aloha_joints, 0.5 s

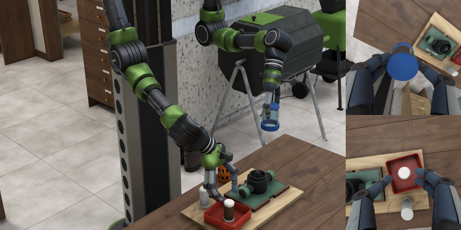R joints -7 19 54 49 -65 53, 632 -71 910, 43 11 -90, 26 -97 0, 47, tips 0 -33 145, 12 32 147, -12 32 146. L joints 10 -10 114 34 -82 123, 440 223 1031, 0 0 -100, 66 -75 0, 48, tips 0 32 145, 12 -33 146, -12 -32 146. Torso joints 845. Base. Camera 1780 -792 1844, -81 39 -44, 45 89 -4
[0.173, -0.171, 1.982, 0.588, -1.426, 2.140, 0.38, 0.000, 0.032, 0.145, 0.012, -0.033, 0.146, -0.012, -0.032, 0.146, -0.117, 0.332, 0.951, 0.860, -1.127, 0.931, 0.37, 0.000, -0.033, 0.145, 0.012, 0.032, 0.147, -0.012, 0.032, 0.146, 0.845, 0.000, 0.000, 0.000]

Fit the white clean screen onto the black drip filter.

[0.173, -0.169, 1.979, 0.588, -1.426, 2.141, 0.26, 0.000, -0.001, 0.132, 0.012, -0.004, 0.137, -0.012, -0.004, 0.138, -0.094, 0.077, 1.320, 0.800, -1.255, 1.049, 0.38, 0.000, -0.032, 0.145, 0.012, 0.032, 0.147, -0.012, 0.032, 0.146, 0.845, 0.000, 0.000, 0.000]
